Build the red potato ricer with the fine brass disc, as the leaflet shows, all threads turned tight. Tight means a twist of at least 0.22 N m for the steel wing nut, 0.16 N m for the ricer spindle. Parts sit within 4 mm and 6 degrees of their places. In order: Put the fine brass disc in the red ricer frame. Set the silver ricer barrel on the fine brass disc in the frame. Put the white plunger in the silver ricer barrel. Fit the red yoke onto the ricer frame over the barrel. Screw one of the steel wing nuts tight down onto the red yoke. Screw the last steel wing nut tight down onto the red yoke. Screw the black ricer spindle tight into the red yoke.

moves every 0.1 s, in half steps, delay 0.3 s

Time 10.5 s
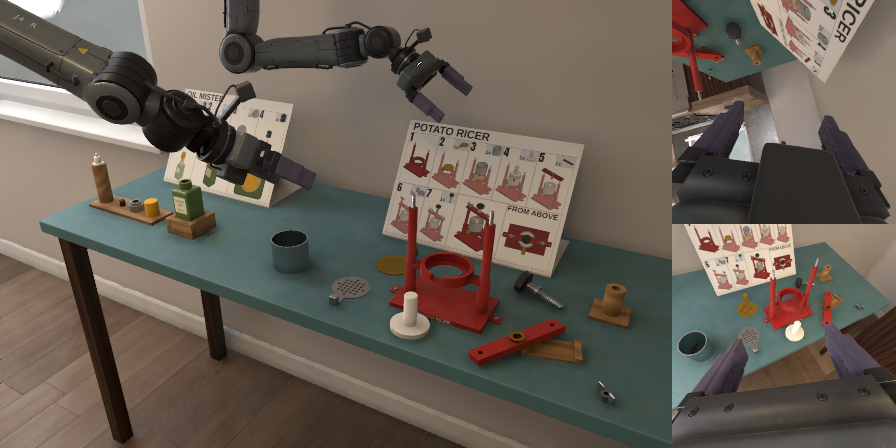C527 R481589468573557538558477422094e365508445 L563585562572556458567461563094e440564617

hold
L496500492503504499500
L489502480507510498500
L480504464512516495500
L473504452516520495500
L469504444519524493500
L470502441519526491500e519504514
L469504438519528491500e523504513
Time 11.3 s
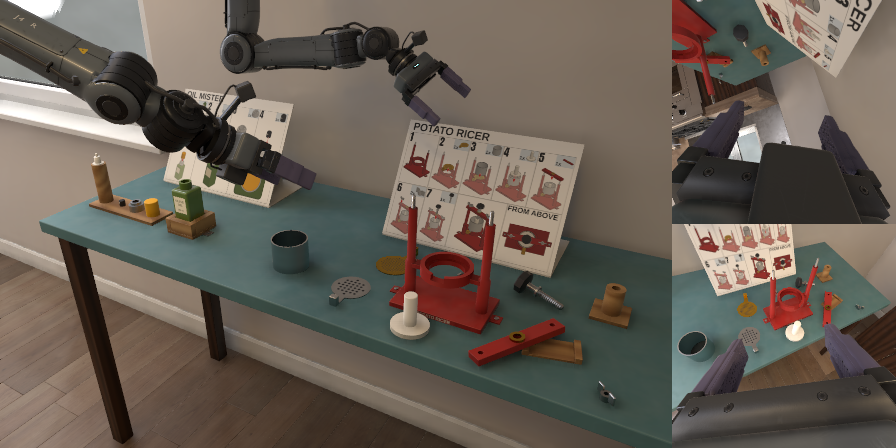C527 R481589468573557538558477422094e365508445 L560585556569557456571455554094e440564617

L467506437519528491500e520502508
L465504437519528491500e522500505
L466504439518528491500e524500503
L468504440516530490500
L466504439516530490500
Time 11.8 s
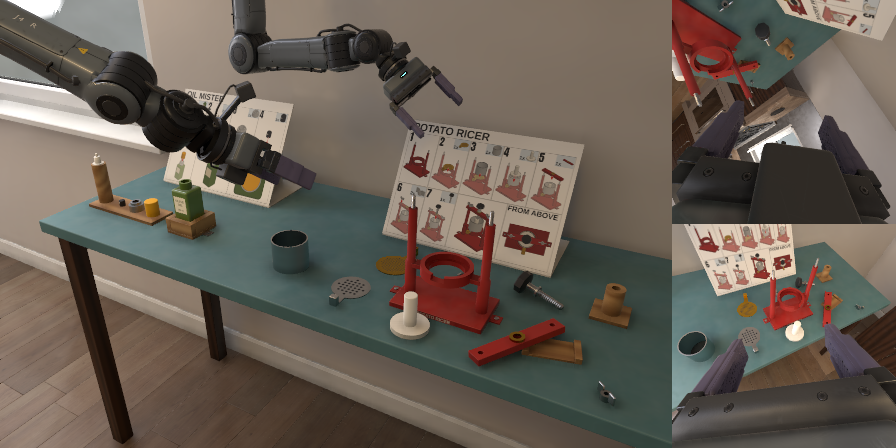C527 R481589468573557538558477422094e365508445 L551587539562561450577441524094e445565620

L466504439516528488500
L466504439516528488500
L466504439516530488500e532498491
L466504439514530488500e533496489
L466504439514530488500e530494484
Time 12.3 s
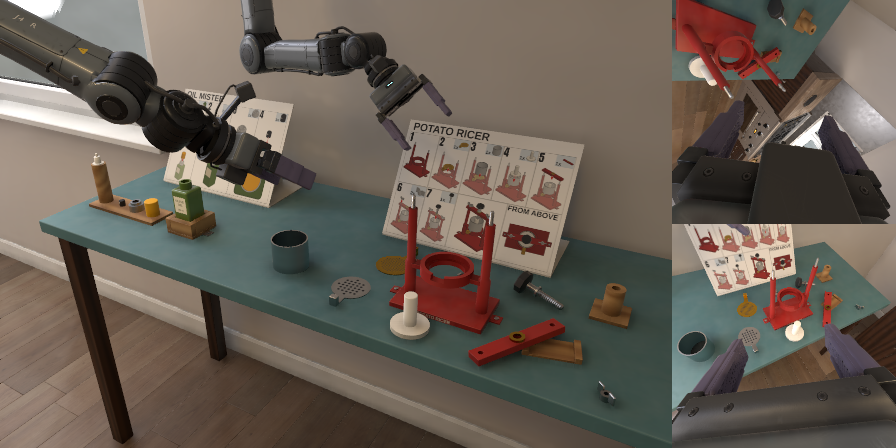C527 R481589468573557538558477422094e365508445 L542588522554563444573432493094e451565620

L466504439514530490500e527494479
L466504439512530489500e526494477
L466502439510530486500
L468502442510530486500
L470502447510526488500
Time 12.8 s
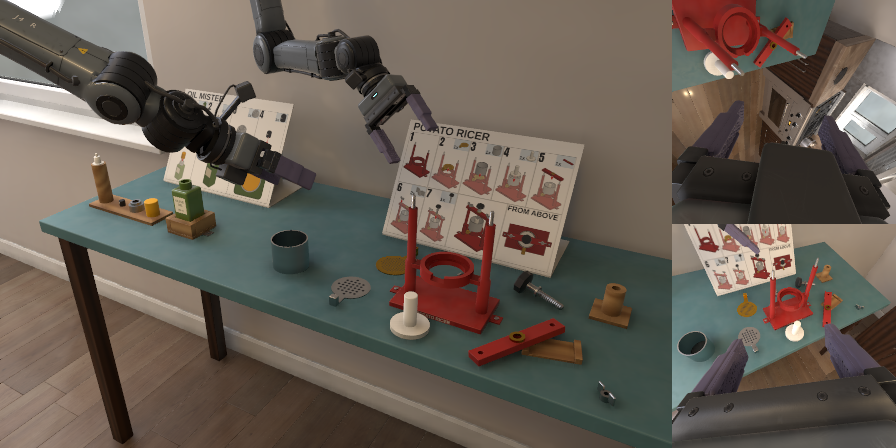C527 R481589468573557538558477422094e365508445 L533589505544566439558427464094e460563616

L478502457507520492500
L484502472504516493500
L490502484
hold
L500498500500500500500
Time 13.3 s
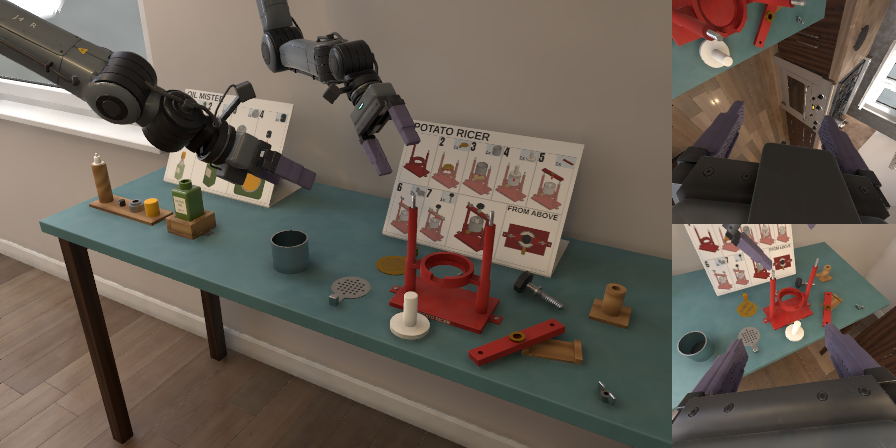C527 R481589468573557538558477422094e365508445 L525590491537567435539426445094e466561608

hold
L500500500
Le526496510
Le556490521
Le571482526
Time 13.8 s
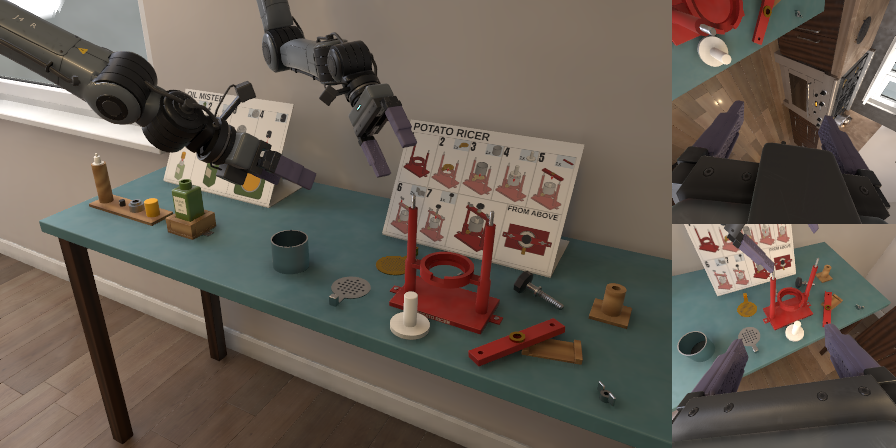C527 R481589468573557538558477422094e365508445 L524590490536567435536426444094e467561608

L500500500e575478523
Le574472519
Le571468514
Le570462511
Le569458507
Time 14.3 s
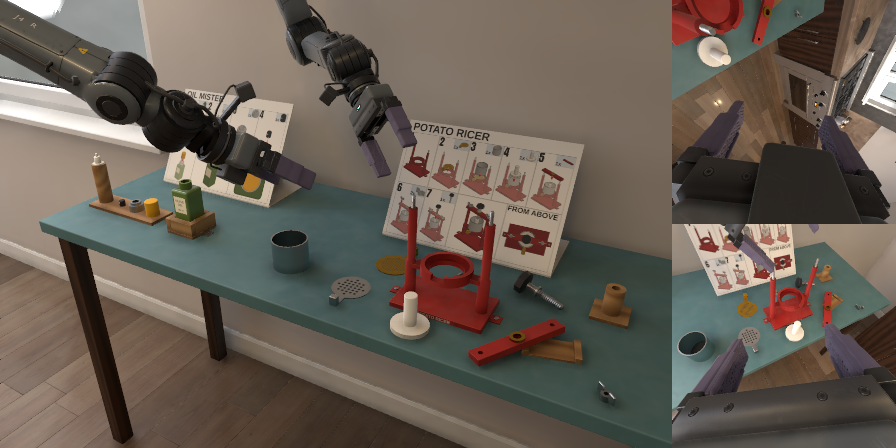C527 R481589468573557538558477422094e365508445 L524590490536567435537426444094e481557613

Le565454501
Le561452498
Le552454495
hold
hold
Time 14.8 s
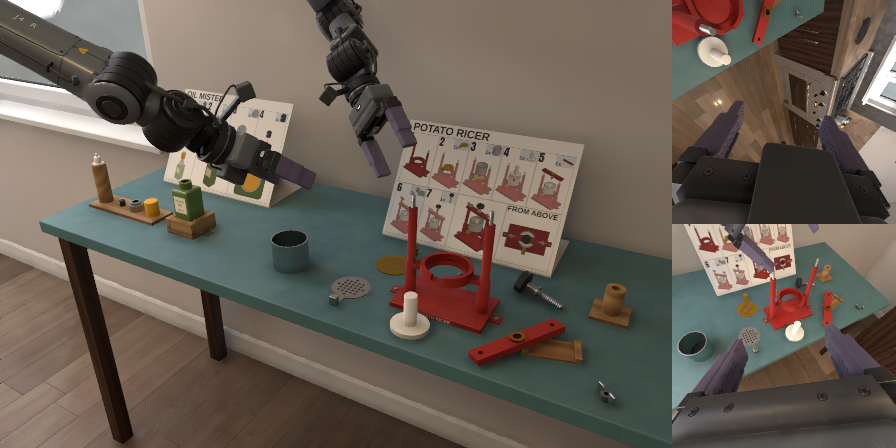C527 R481589468573557538558477422094e365508445 L524590490536567435536426444094e500546615

hold
hold
R494504500500504506500 L496496492505506497500
R486510504503508511500 L491492487508510494500e497500482
R478514504505514518500 L488486479511514491500e491504476
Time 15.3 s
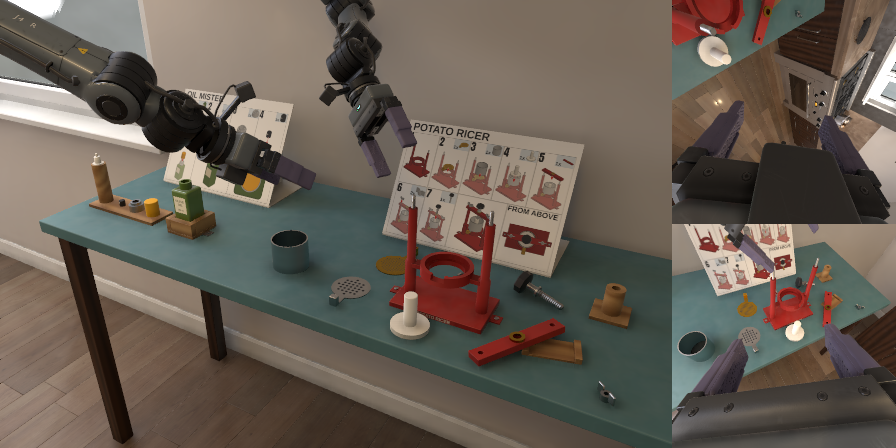C527 R481589468573557538558477422094e365508445 L524590490536567435537426444094e507540615

R471520506505518525500 L482486476516520488500e485504466
R469520507504522526500 L480482471517524486500e485500460
R467522506504524526500 L480482471519524487500
R467522506504524526500 L480482471519524487500
R469522507504524526500 L480478469517524486500
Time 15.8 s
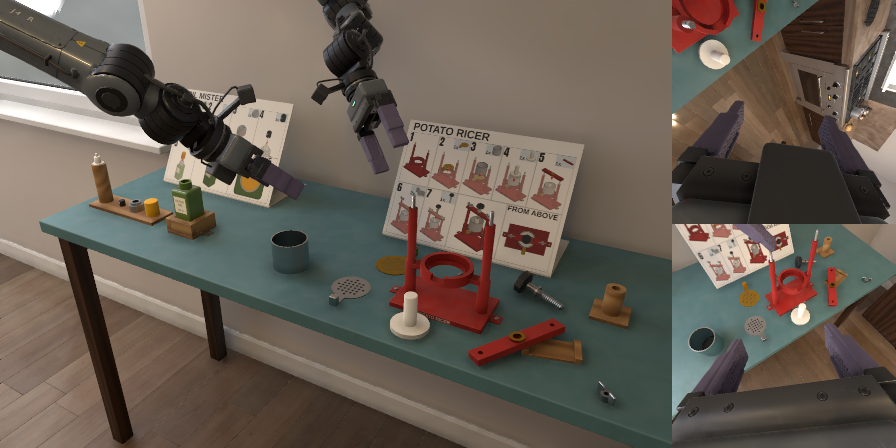C527 R475592469567567531551488415094e363507445 L521587484533571437522430432094e505541609

R466522508503526524500 L480480471517526486500
R466522508501526523500 L480482471516524488500
R467520506501526523500 L481484473516522490500
R467518506501526523500 L484484476513520491500
R469518507500526521500 L489488482511516493500
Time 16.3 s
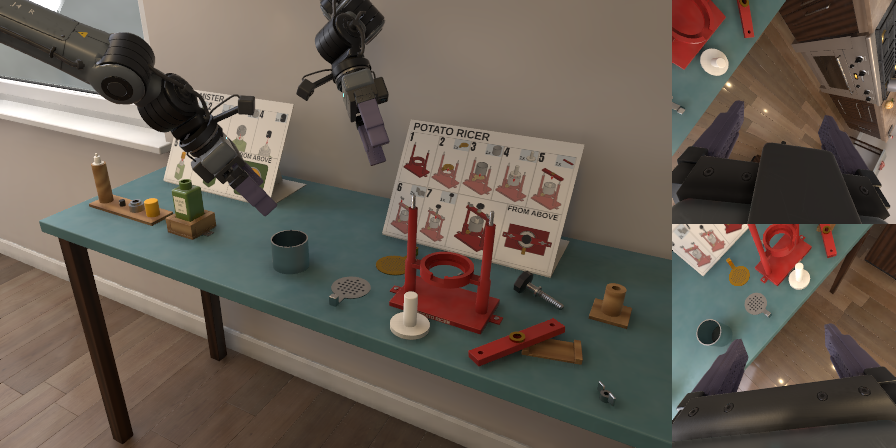C527 R466599471555581519530502405094e362506445 L515582476528577443495441419094e504536597

R473518506499524518500 L491492489508510496500
R480514504500516515500 L497496495
R489508503500510508500 L501500498500502500500
R494502500
L499500502
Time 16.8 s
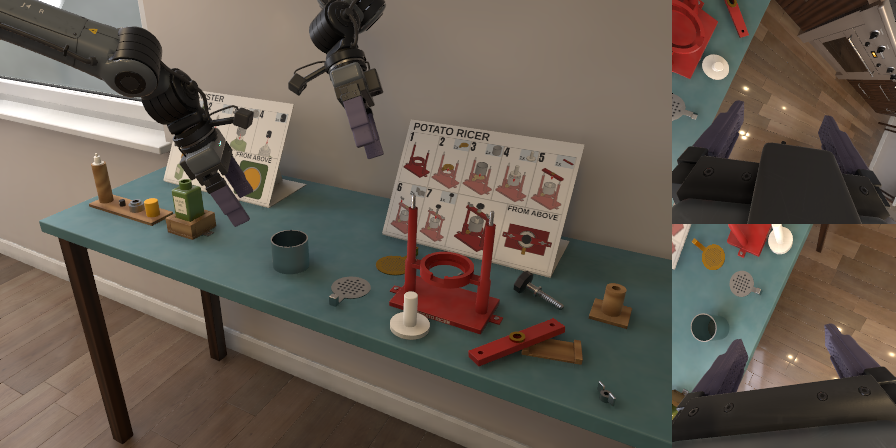C527 R457604473541591507506506400094e363508445 L512578471525581446480450416094e502531587

hold
hold
hold
B500499503
B499497510
B498495517
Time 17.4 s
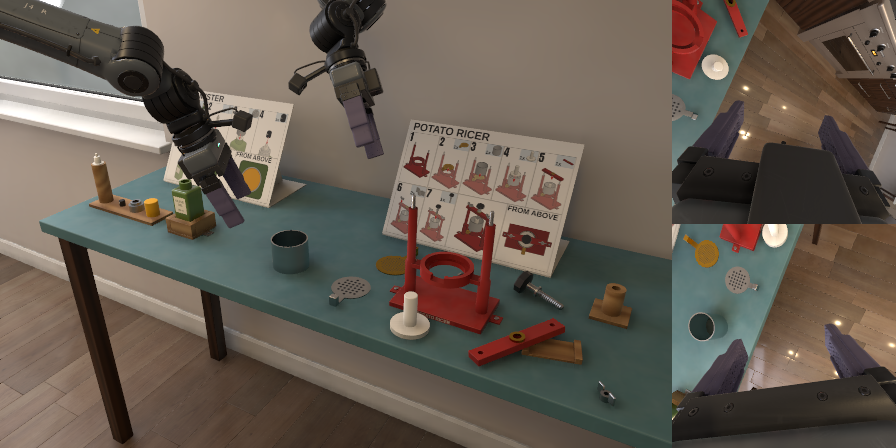C527 R456604473539592506503505400094e364508445 L512578471525581446479450416094e503531587

B498493523
B498492529
B497490536
B496488542
B496486548
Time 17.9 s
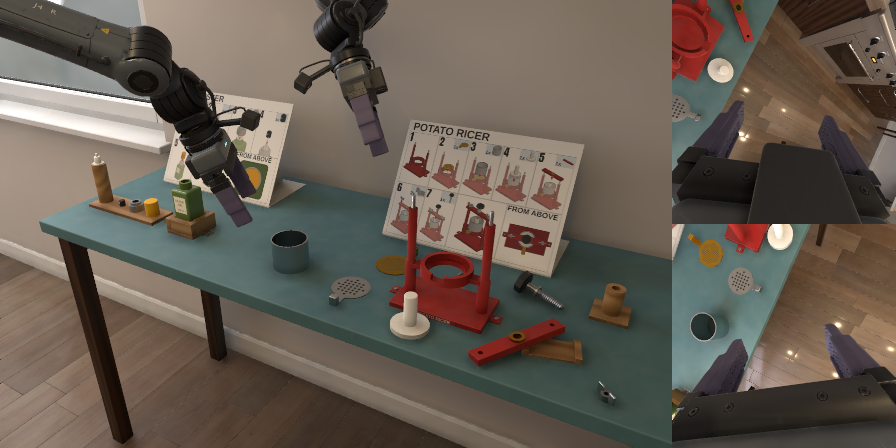C527 R460604474539592508508505400094e369508442 L515578475527581447483450415094e501531590

B496484553
B495483558
B495482563
B495481567
B494479571
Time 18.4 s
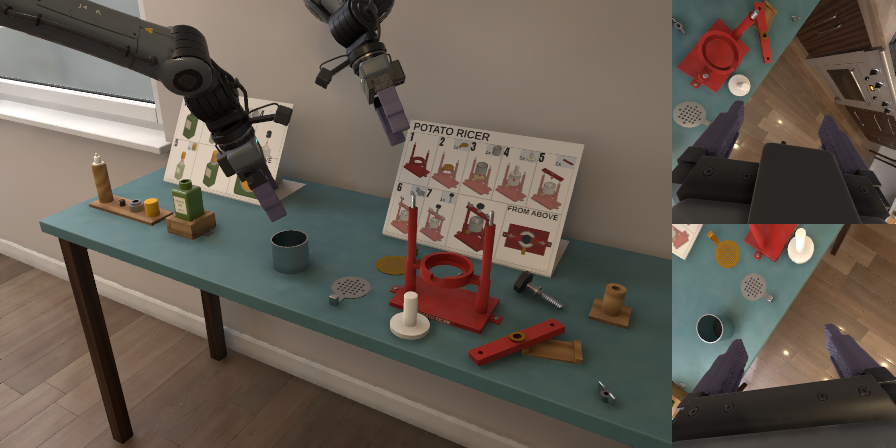C527 R472604479537592514524505403094e388508432 L527578489536581453498450413094e493531600

R500500500 B494478573
B494477576
B494477579
B494477581
B494476582
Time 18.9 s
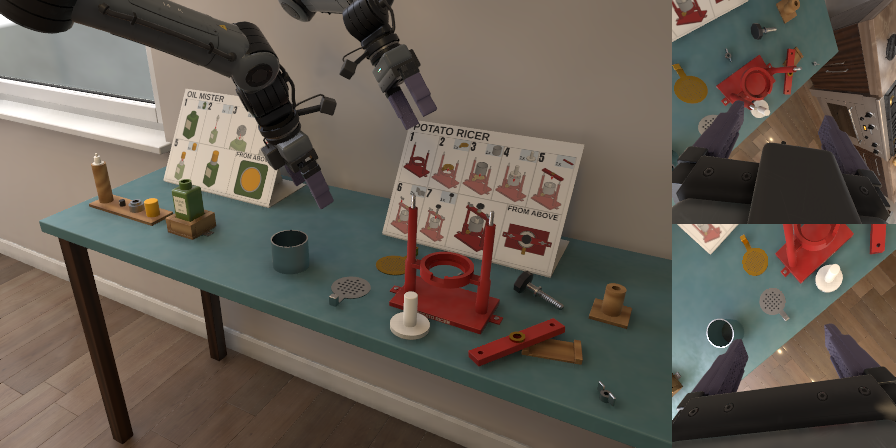C527 R488604491532592524549505413094e420508423 L538578515547581464521450416094e477531613

B494476582
B494476582
B494476581
B494476581
B494477579
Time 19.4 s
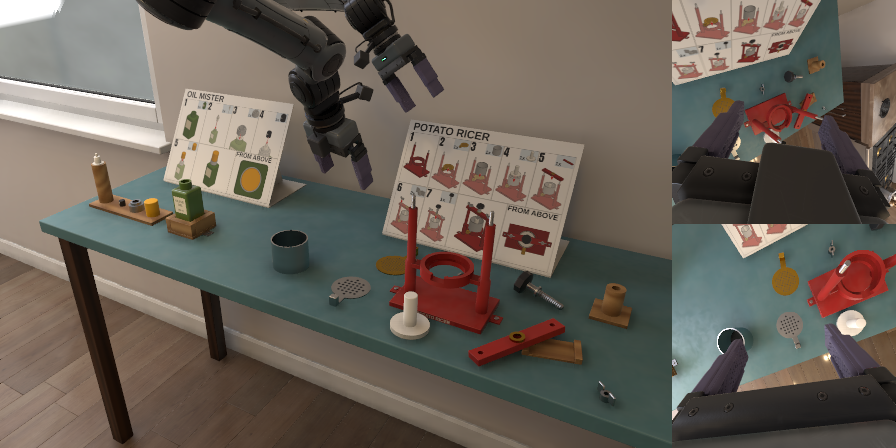C527 R504604510523592532574505432094e459508425 L543578549556581480546450426094e454531623

B494478577
B494478574
B495479571
B495480567
B495482563
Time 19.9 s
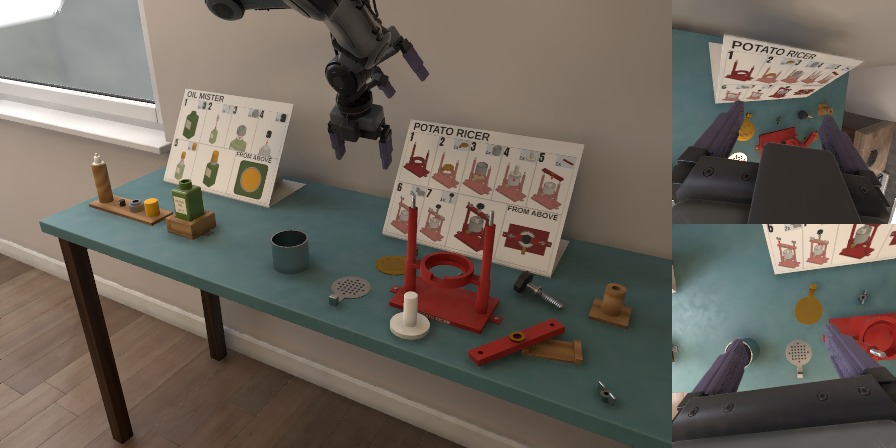C527 R512604533512592538591505458094e496508438 L538578582559581498566450444094e430531625

B495483558
B495485553
B496486548
B497488542
B497489536
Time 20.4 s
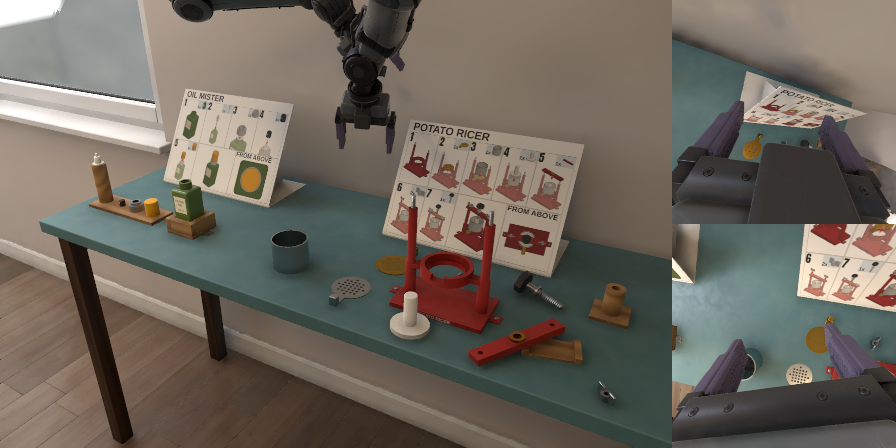C527 R513604552502592540598505483094e522508456 L526578606558581513578450463094e411531621

B497491530
B498493523
B499496517
B499498510
hold
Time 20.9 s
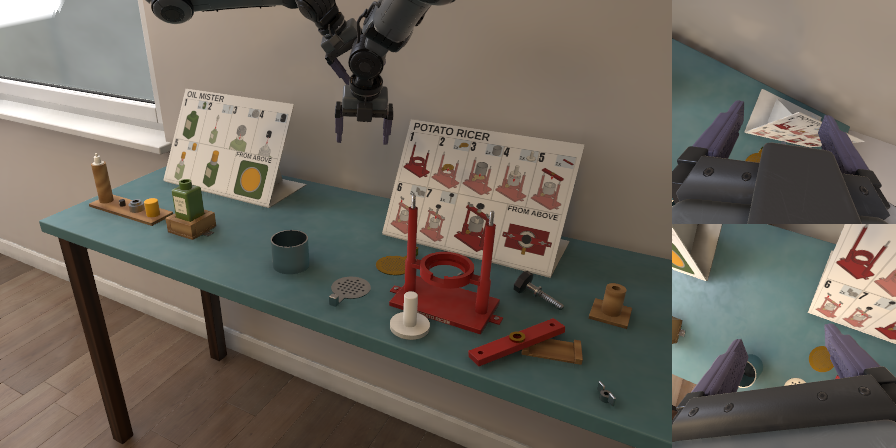C527 R512604564496592539600505498094e535508471 L516578619555581522583450475094e400531616

hold
hold
hold
L500502500
R500508500e500508500 L500508500e500508500
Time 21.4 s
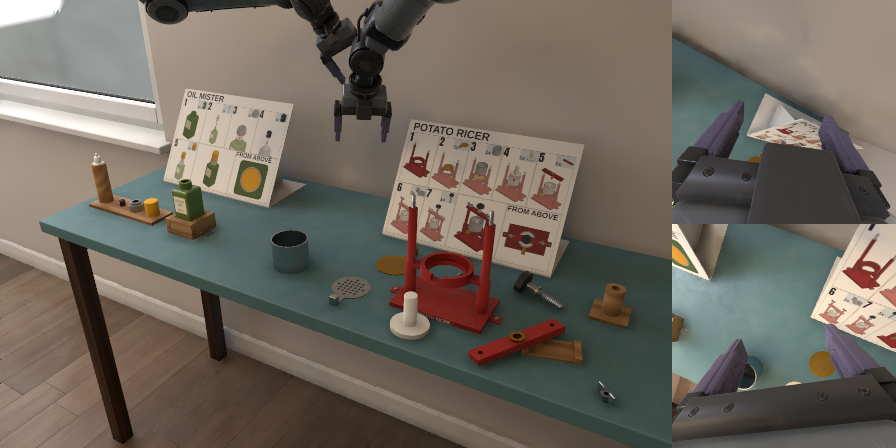C527 R511604567495592539600505501094e537508474 L513578622554581524584450478094e398531615

R500522500e500522500 L500522500e500522500
R498536499e500536500 L498536499e500536500
R500546500e500544500 L500544500e500542500
R500554500e499548502 L500552500e498544499
R500548500e499544502 L500548500e498542499
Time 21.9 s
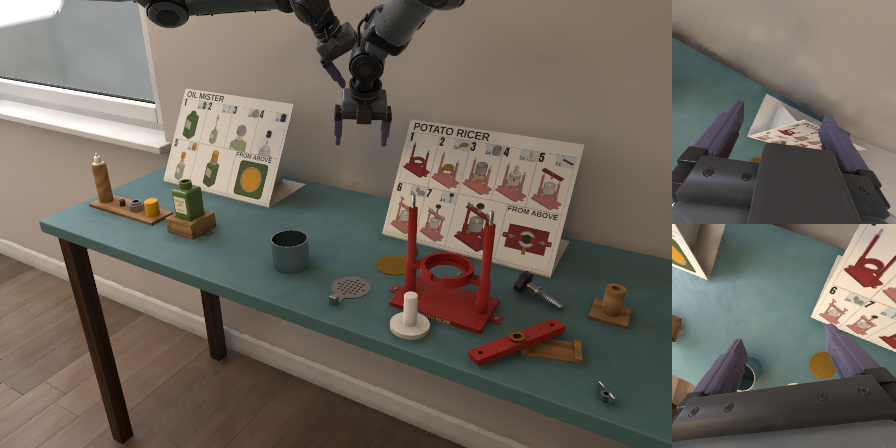C527 R511608567495592539600505501094e537511474 L513582622554581524584450478094e398533615

R500540500e500540500 L500542500e500540500
R502536501e501538498 L502536501e500540500
R500540500e500540500 L500540500e500542500
R500542500e500542500 L501542498e500542500
R500540500e500542500 L500542500e500542500
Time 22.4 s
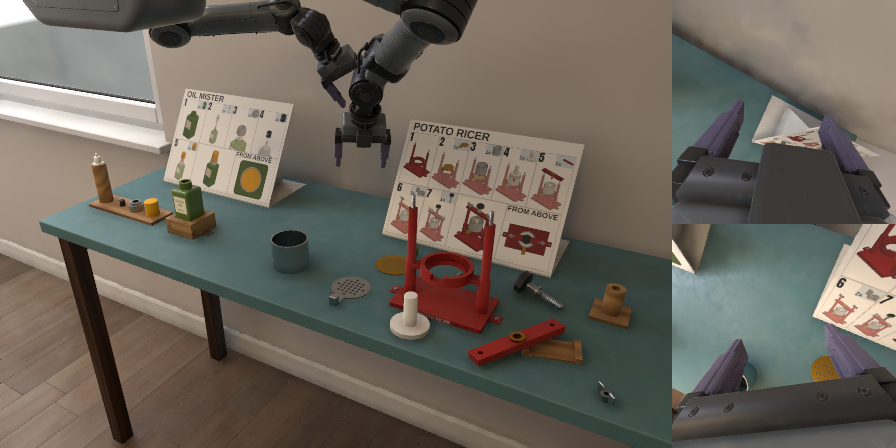C527 R511621567495592539600505501094e537523475 L513595622554581524584450478094e397545614

R500540500e500540500 L500540500e500542500
R500540500e500540500 L500540500e500540500
R500536500e501538498 L500534500e500538500
R500524500e501530496 L500522500e502534501
L500510500
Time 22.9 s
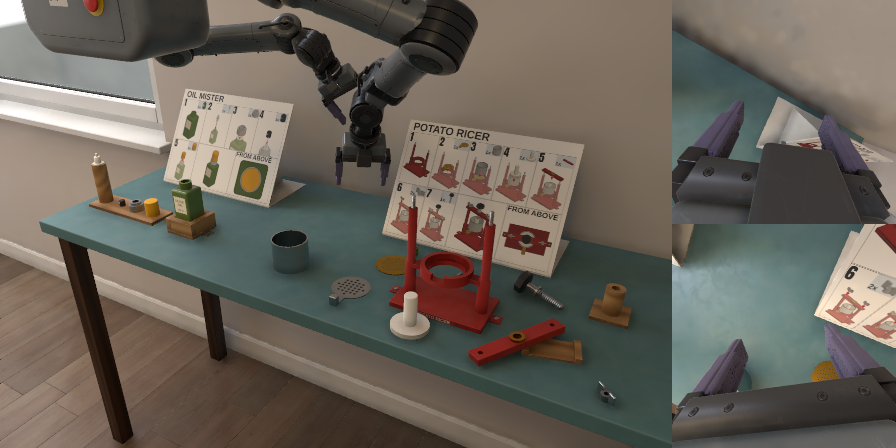C527 R511632567495592539600505501094e537535475 L513607622554581524584450478094e397557614

hold
hold
hold
hold
R511510493497508501460
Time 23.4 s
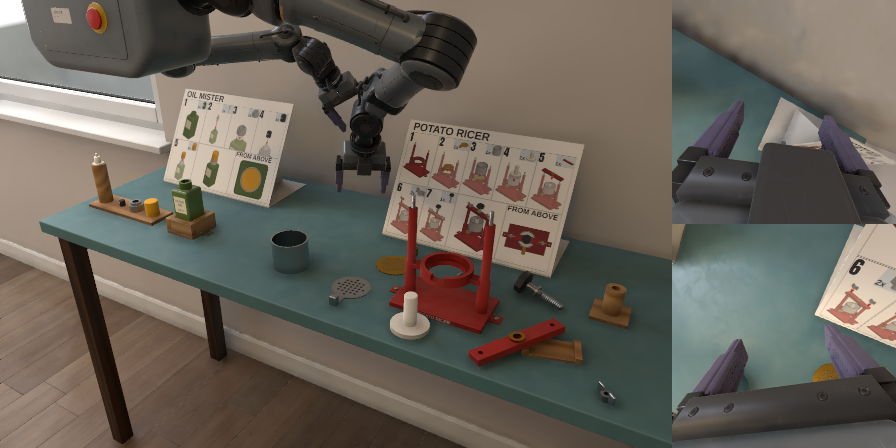C527 R511636567495592540600505501094e537541474 L513610622554580524584450478094e398563615

R522518484496516501460 L500500500
R532526476493524502460
R538532472491532501463
R543534469489536501500
R543536469491536501500
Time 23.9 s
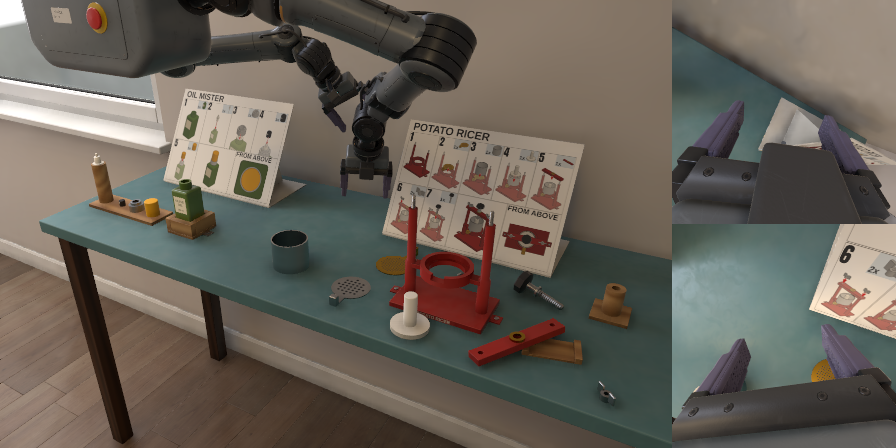C527 R514639564497593538600506493080e537541474 L513611622554581524584450478094e398563614

R545536470492536500500
R545536468492536500500
R545536468492536500500
R545534468494536498500
R541532469495536496500
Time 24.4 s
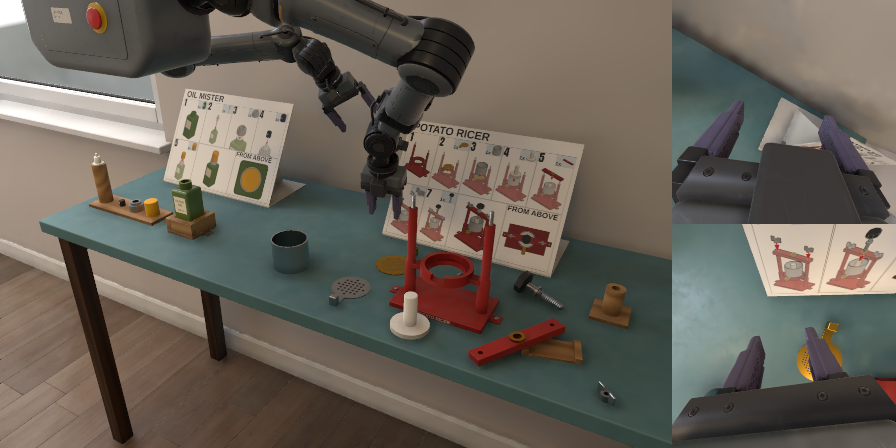C527 R526649556507596528591505459050e536542473 L513611622554581524584450478094e398563614

R536530471495532496500
R529524480497524497500
R519516487498516499500
R511506493
hold
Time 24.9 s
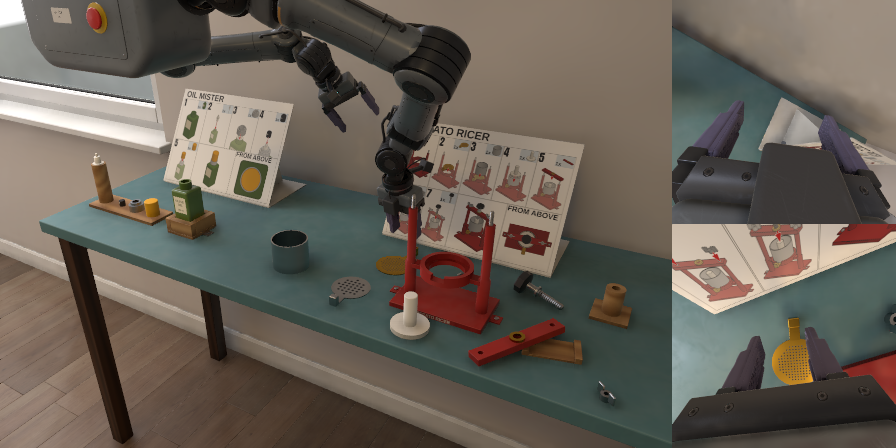C527 R538658548517597519573501432050e535545473 L513611622554581524584450478094e398563614

R500500500501500498500
hold
hold
R505514504500502500500
R510530507
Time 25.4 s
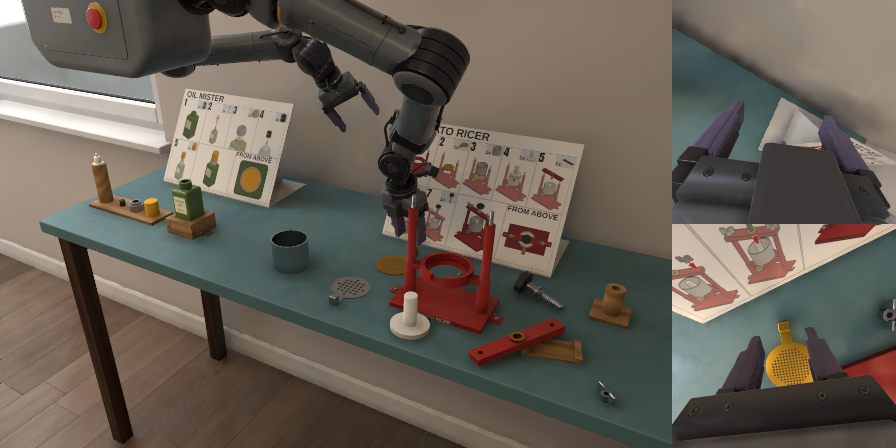C527 R539659546519597518570500428050e535546473 L513611622554581524584450478094e398563614

R508538509500502500500
R508540507
R506534506
R505526504
R503514503
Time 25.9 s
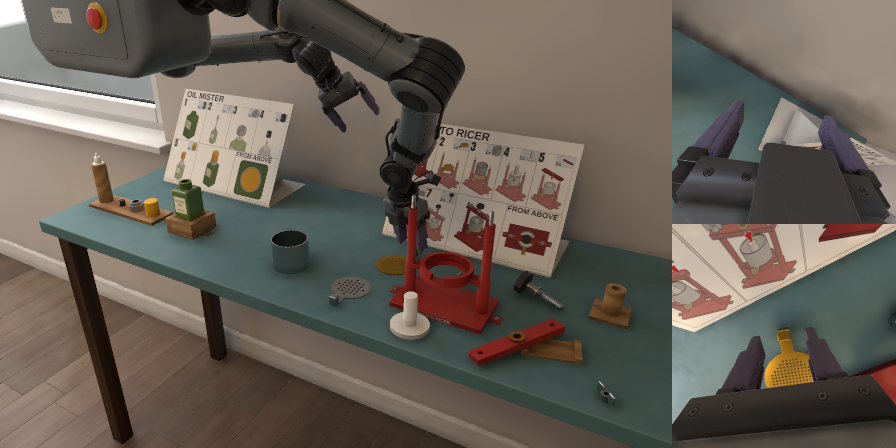C527 R541666548519597518569500427050e534550475 L513611622554581524584450478094e398563614

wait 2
R500500500500500500460
R500500500500500500460
R498500499500500500460
hold
R500500500500500500460
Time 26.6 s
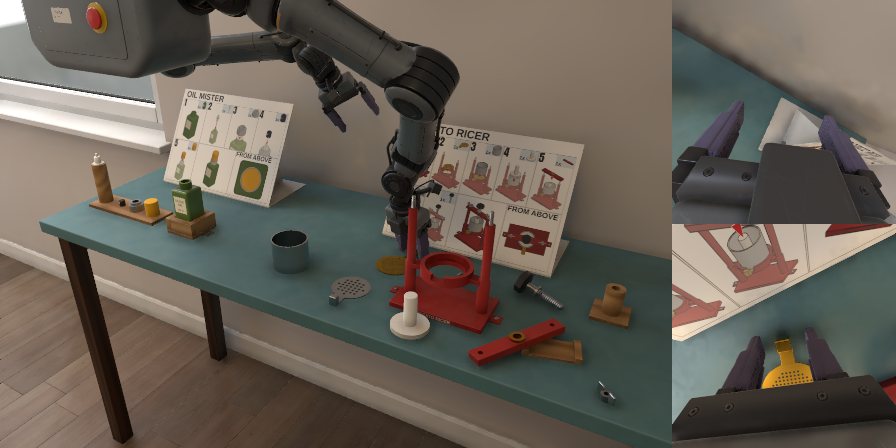C527 R542671549519597518569500427050e532554478 L513611622554581524584450478094e398563614

R500500500500500500468
hold
hold
hold
hold
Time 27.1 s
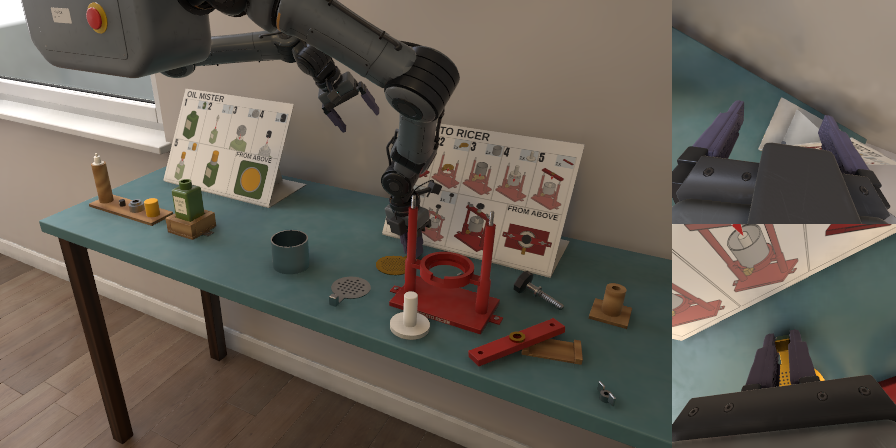C527 R542671549519597518569500427017e532554478 L513611622554581524584450478094e398563614

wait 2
R503474499
R506450495499502502500
R512442489501514504500
R514446483501526509500
R515450478501532511500
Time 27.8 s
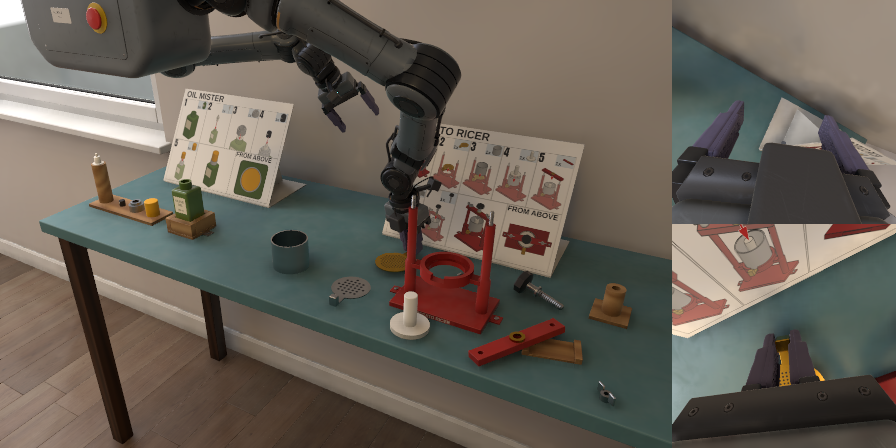C527 R542667549519597518568500427017e533552477 L513611622554581524584450478094e398563614

R518454474499534510500
R521456473500536508500
R520458475501536509500
R518462476500536508500
R513468477499536510500
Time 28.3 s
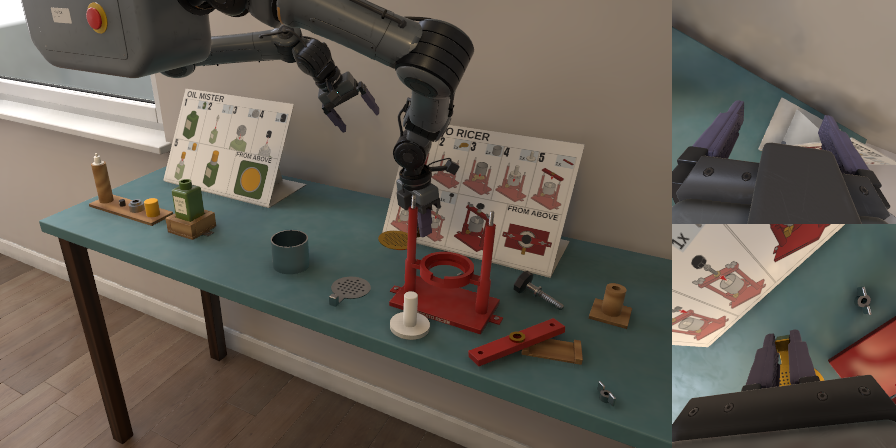C527 R546653543516598514546505411017e536543471 L513611622554581524584450478094e398563614

R512476483500536508500
R509482486500536508500
R508484488498536508500
R509484486498536508500
R508484488498536508500
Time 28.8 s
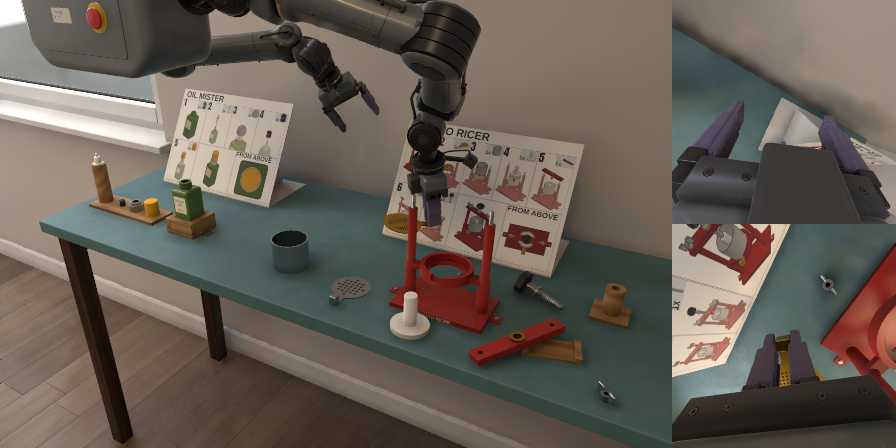C527 R550644537512599509512508401017e537536467 L513611622554581524584450478094e398563614

R507484485498536506500
R507484485498536506500
R509484486498536506500
R510484486496536505500
R507486485496536505500
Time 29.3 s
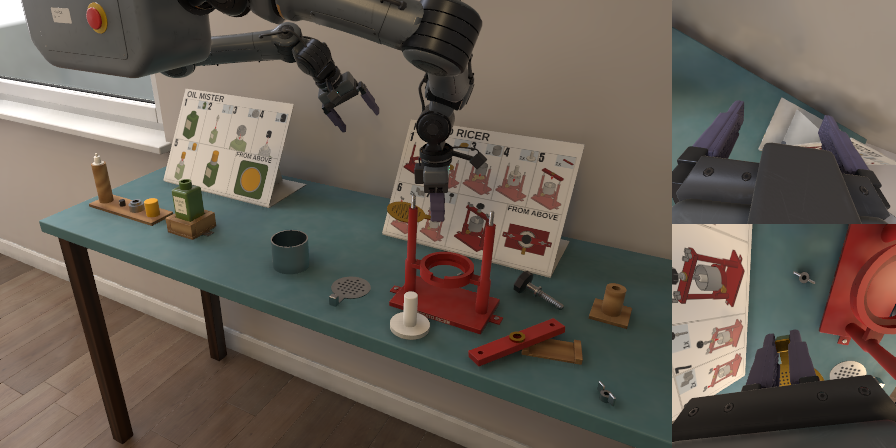C527 R552640533508600504476506403017e537534467 L513611622554581524584450478094e398563614

R507488485496536505500
R507488483496536505500
R507490485496536505500
R507490483497536503500
R506490481495536503500
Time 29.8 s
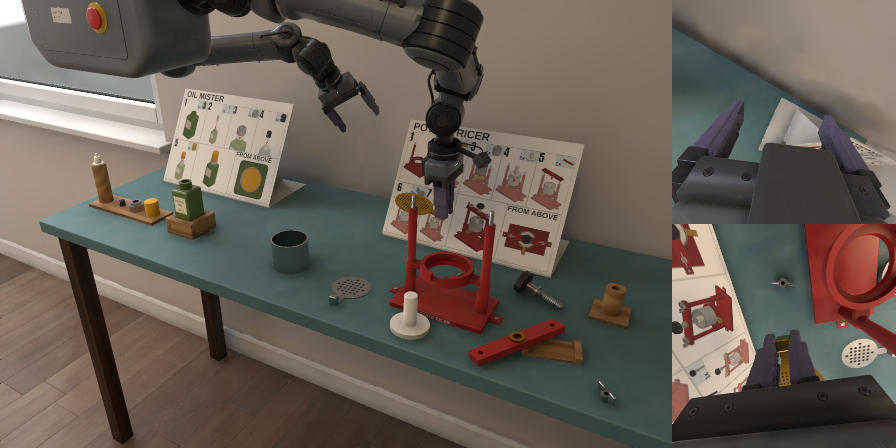C527 R555636529504600499444501417017e537532466 L513611622554581524584450478094e398563614

R507492477495536503500
R510494474495536503500
R510494468495536503500
R509496465495536503500
R507500464493536502500
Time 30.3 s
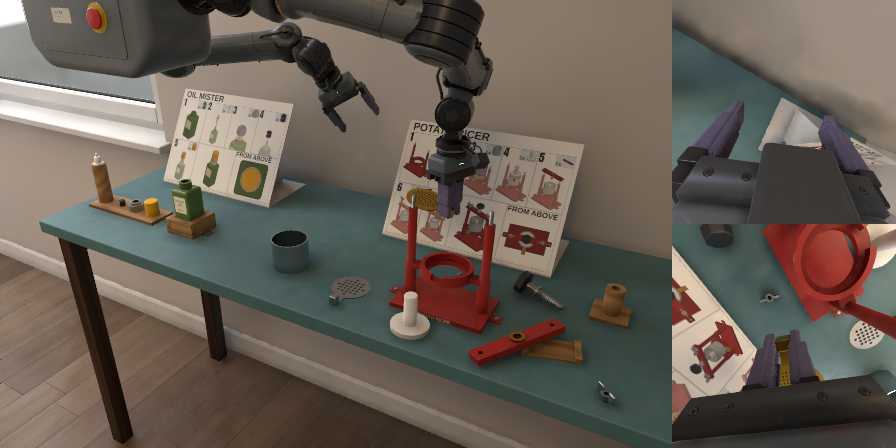C527 R557633523500600494419497442017e537531466 L513611622554581524584450478094e398563614

R505504464494536500500
R500506458494536500500
R493510450494536500500
R485512447494536500500
R480512448494536500500
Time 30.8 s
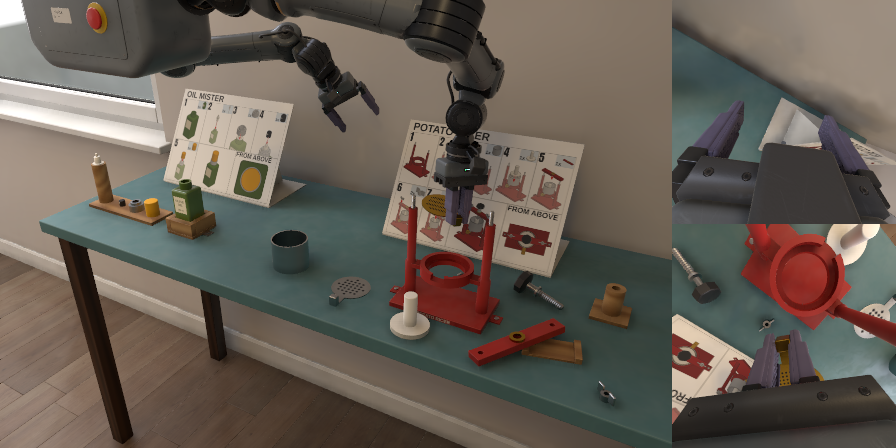C527 R558634513496599489404493474017e537528463 L513611622554581524584450478094e398563614

R479512452492536498500
R477512453492536498500
R474512454492536498500
R471512451492536498500
R469514451492534500500
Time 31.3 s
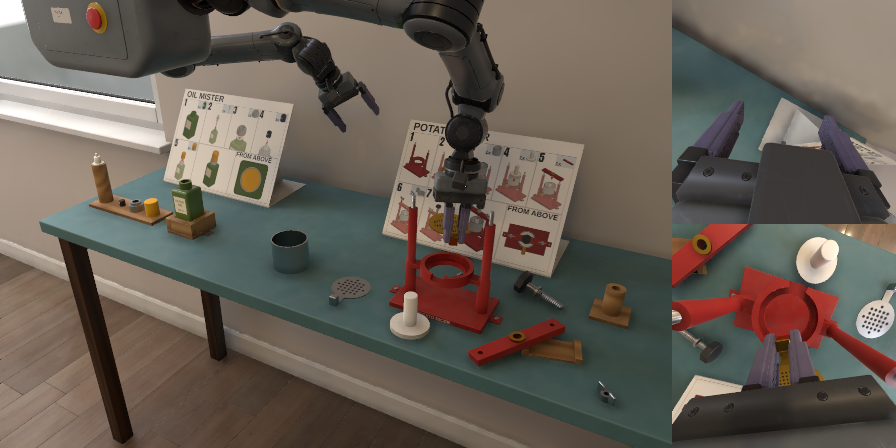C527 R554637499492598484401494510017e536523459 L513611622554581524584450478094e398563614

R469514451492532498500
R469514453492530498500
R476510461494524498500
R482506476496516499500
R491502489498508499500
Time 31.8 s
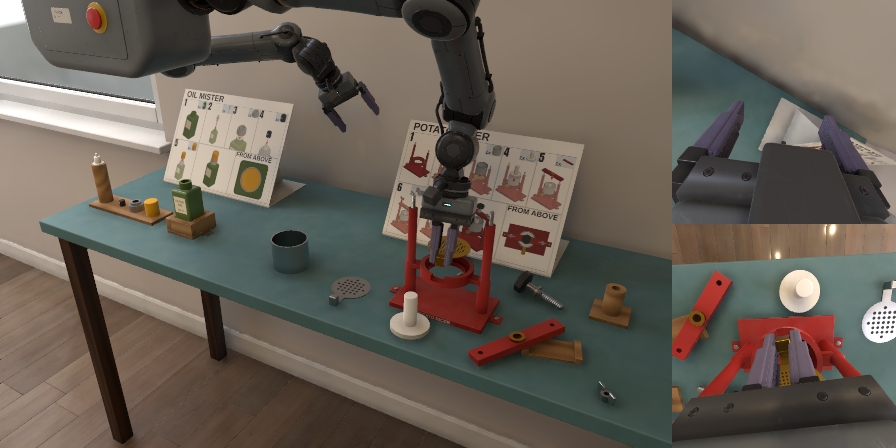C527 R545641486488597479409498542017e535518456 L513611622554581524584450478094e398563614

hold
hold
R502498501503500497500
R503496503506500495500
R501498503505500497500
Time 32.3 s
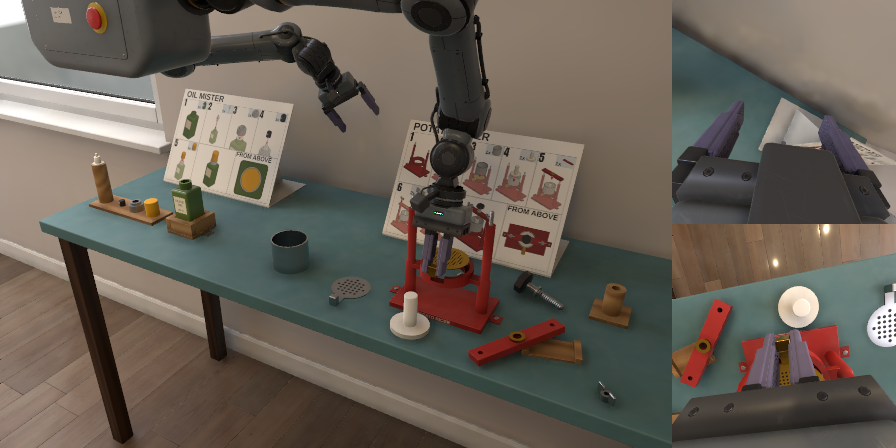C527 R542643481486597478414500552017e535516455 L513611622554581524584450478094e398563614

R501502503
R503504505
R506504508
R505506506503500497500
R502510501508500494500
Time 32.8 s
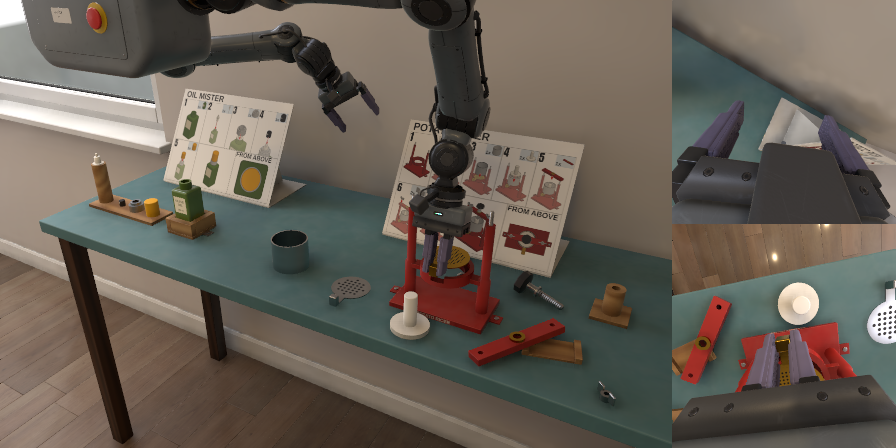C527 R542643481488597481415500552017e534515455 L513611622554581524584450478094e398563614

R499516497511500493500
R497518497513500491500
R497516497515500492500
R499514497513500493500
R502508501508500494500
